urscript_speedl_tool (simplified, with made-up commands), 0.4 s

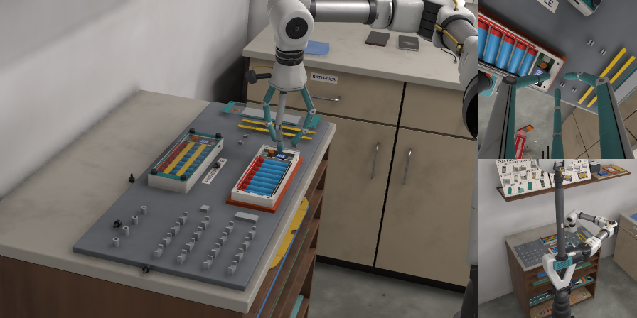R 148 706 1582, 4 99 13, 28 -14 95, 35, tips 0 -24 200, 20 12 200, -20 12 200. Base. Camera 757, 3 43 90, 100 -7 0

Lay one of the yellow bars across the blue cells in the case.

speedl(in_tool([0.080, 0.197, 0.013, 0.27, -0.01, 0.00]), a=5)
rq_move(232)
set_thumb([0.000, 0.001, -0.002])
set_index([-0.004, -0.003, -0.002])
set_middle([0.004, -0.003, -0.002])
set_base([0.001, 0.000, 0.000])
